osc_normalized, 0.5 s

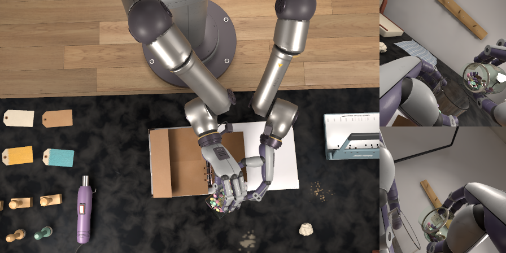R 787 -132 177, 86 -28 -43, 51 36 78, 57, tips 18 13 137, 26 86 138, 5 88 138, -15 85 134. L 768 -89 101, 18 -95 -26, -98 -19 -1, 61, tips 17 -14 137, 26 -92 138, 5 -91 138, -15 -87 134. Camera 668 -194 1076, -11 3 -99, 30 95 -1

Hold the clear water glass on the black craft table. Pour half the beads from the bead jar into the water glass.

[0.026, -0.071, -0.024, 0.454, 0.155, 0.000, 0.20, 0.000, 0.000, 0.000, 0.000, 0.000, 0.000, 0.000, 0.000, 0.000, 0.000, 0.000, 0.000, 0.000, 0.000, 0.000, 0.000, 0.000, 0.000, 0.11, 0.000, 0.000, 0.000, 0.000, 0.000, 0.000, 0.000, 0.000, 0.000, 0.000, 0.000, 0.000]
